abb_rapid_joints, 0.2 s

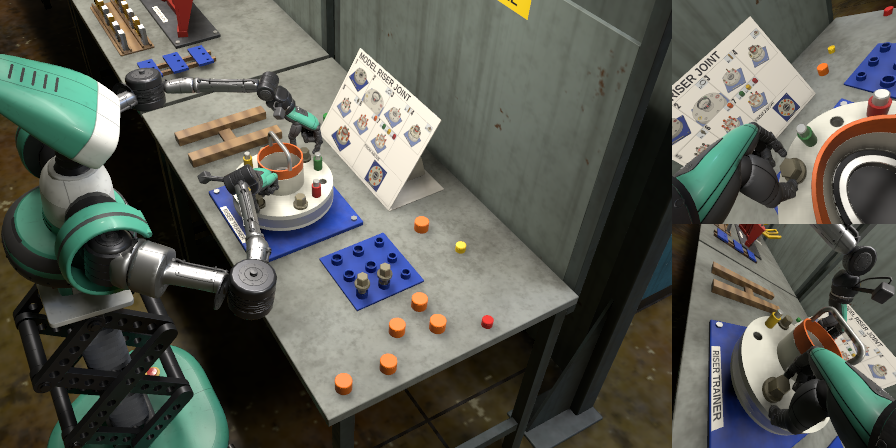R joints 85 44 -84 120 57 -54 32, 460 10 950, 12 6 -99, 64 76 13, 24, tips 15 19 124, 14 72 125, 6 43 74, -10 41 66, -21 39 60. L joints 89 35 -80 71 77 -61 20, 657 134 954, -11 -7 -99, -94 33 8, 21, tips 14 -22 124, 15 -73 126, 6 -43 74, -10 -40 67, -22 -39 60. Torso joints 249. Base. Camera -21 -1309 2220, 34 63 -70, 88 -48 -1
T_ROB_R: MoveAbsJ [85.1,43.7,-84.1,120.2,56.8,-54.5,32.4], vmax, fine, tool0;
T_ROB_R: g_MoveTo 23.9;
T_ROB_R: Set_thumb [14.6,18.5,124.0];
T_ROB_R: Set_index [14.2,71.6,124.6];
T_ROB_R: Set_middle [6.5,43.2,74.2];
T_ROB_R: Set_ring [-10.2,40.7,66.3];
T_ROB_R: Set_little [-21.1,38.7,59.6];
T_ROB_L: MoveAbsJ [89.4,34.6,-79.7,71.0,77.2,-61.4,19.8], vmax, fine, tool0;
T_ROB_L: g_MoveTo 21.0;
T_ROB_L: Set_thumb [13.6,-22.2,124.2];
T_ROB_L: Set_index [15.2,-73.4,125.5];
T_ROB_L: Set_middle [6.0,-43.1,73.6];
T_ROB_L: Set_ring [-10.0,-40.5,66.6];
T_ROB_L: Set_little [-21.6,-38.7,59.9];
Set_torso [248.7];
Set_base [0.0,0.0,0.0];

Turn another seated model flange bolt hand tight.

T_ROB_R: MoveAbsJ [82.9,39.2,-83.4,123.7,41.8,-68.2,59.4], vmax, fine, tool0;
T_ROB_R: g_MoveTo 25.1;
T_ROB_R: Set_thumb [14.6,18.6,124.0];
T_ROB_R: Set_index [15.2,74.6,125.6];
T_ROB_R: Set_middle [6.4,43.3,74.4];
T_ROB_R: Set_little [-20.9,39.1,58.8];
T_ROB_L: MoveAbsJ [91.2,32.8,-82.6,73.8,68.5,-66.2,40.2], vmax, fine, tool0;
T_ROB_L: g_MoveTo 21.5;
T_ROB_L: Set_thumb [14.2,-21.9,124.3];
T_ROB_L: Set_index [15.2,-73.2,125.6];
T_ROB_L: Set_middle [5.9,-43.4,73.7];
T_ROB_L: Set_ring [-10.0,-40.6,66.5];
T_ROB_L: Set_little [-21.4,-38.7,60.0];
Set_base [-0.5,0.3,0.1];
